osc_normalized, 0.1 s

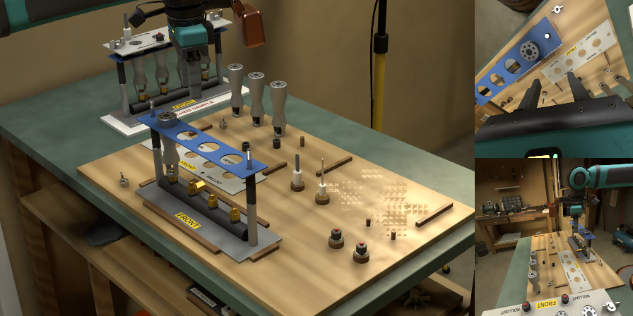R 677 69 1069, 0 0 -100, 17 99 -1, 53. Camera 218 -1101 1608, 37 79 -48, 89 -44 -5

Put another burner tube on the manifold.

[0.163, 0.061, -0.017, -0.001, 0.001, 0.069, 0.04]
